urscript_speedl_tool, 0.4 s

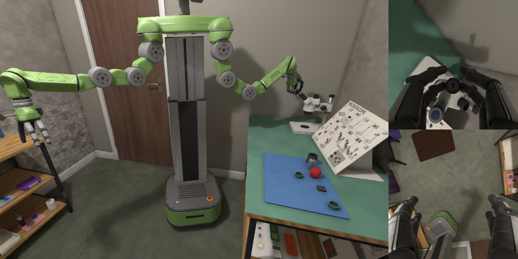R -697 351 689, 4 99 -14, -87 11 49, 126, tips 18 -74 147, 18 74 147, -18 74 147, -18 -74 147. L 720 308 1290, 51 77 38, 71 -63 32, 20, tips 19 18 147, 18 -18 147, -18 -20 147, -18 20 147. Base. Camera 1348, -1 42 91, 100 3 0

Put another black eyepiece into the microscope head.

speedl(in_tool([0.000, 0.000, 0.000, 0.00, 0.00, 0.00]), a=5) # right
rq_move(0) # right
set_thumb([0.000, 0.000, 0.000]) # right
set_index([0.000, 0.000, 0.000]) # right
set_middle([0.000, 0.000, 0.000]) # right
set_ring([0.000, 0.000, 0.000]) # right
speedl(in_tool([-0.003, -0.001, 0.004, 0.00, 0.00, 0.00]), a=5) # left
rq_move(213) # left
set_thumb([0.000, 0.000, 0.000]) # left
set_index([0.000, 0.000, 0.000]) # left
set_middle([0.000, 0.002, -0.002]) # left
set_ring([0.000, -0.003, 0.000]) # left
set_base([0.000, 0.000, 0.000])
